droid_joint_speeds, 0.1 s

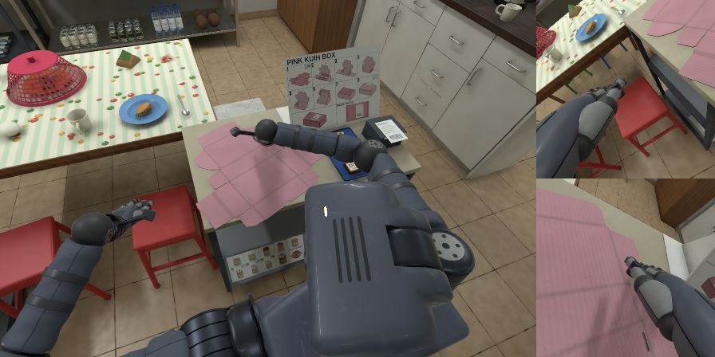R joints 80 16 -83 72 49 -85 81, 663 -74 805, -9 4 -100, 91 -41 -10, 29, tips 55 104 74, 26 141 100, 5 154 102, -18 145 97, -40 123 85. L joints -11 85 17 125 77 -67 34, 437 362 877, -10 -10 -99, -99 6 9, 28, tips 55 -104 74, 26 -141 101, 4 -153 102, -18 -145 98, -40 -123 85. Torso joints 564. Base. Camera 2 169 1596, 56 -22 -80, -34 -94 3

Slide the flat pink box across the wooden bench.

[0.01, 0.01, 0.01, 0.01, 0.01, -0.01, 0.00, 0.70, 0.000, 0.000, 0.000, 0.000, 0.000, 0.000, 0.000, 0.000, 0.000, 0.000, 0.000, 0.000, 0.000, 0.000, 0.000, 0.88, -0.40, -0.86, -0.20, -0.13, -0.15, 0.02, 0.70, 0.000, 0.000, 0.000, 0.000, 0.000, 0.000, 0.000, 0.000, 0.000, 0.000, 0.000, 0.000, 0.000, 0.000, 0.000, -0.009, 0.000, 0.000, 0.00]
